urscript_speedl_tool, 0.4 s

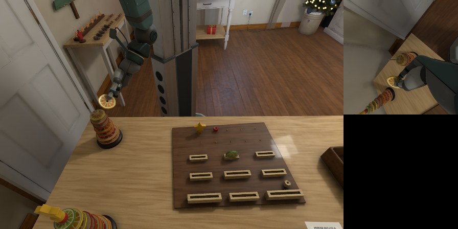R -222 337 423, -26 18 -95, -47 83 29, 0, tips 15 41 124, 16 56 125, 6 45 62. Base. Camera 564, -5 71 70, 100 7 0

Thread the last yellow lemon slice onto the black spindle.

speedl(in_tool([0.124, 0.054, -0.011, 0.02, 0.88, 0.92]), a=5)
rq_move(255)
set_thumb([0.000, 0.000, 0.000])
set_index([0.000, 0.000, 0.000])
set_middle([0.000, 0.000, 0.000])
set_base([0.000, 0.000, 0.000])
